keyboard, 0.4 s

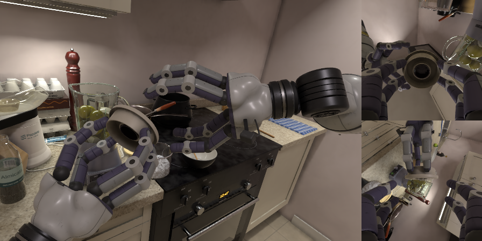R -4 193 504, -92 34 20, -39 -87 -31, 154, tips 29 -90 235, 29 90 234, -29 90 234, -29 -90 235. L -101 253 468, 38 -44 81, -88 9 46, 90, tips 30 58 233, 29 -58 234, -29 -61 234, -29 61 234. Camera 491, 5 37 93, 99 -13 0

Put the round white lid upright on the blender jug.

R> a32 f12 w8 k1 L> x15
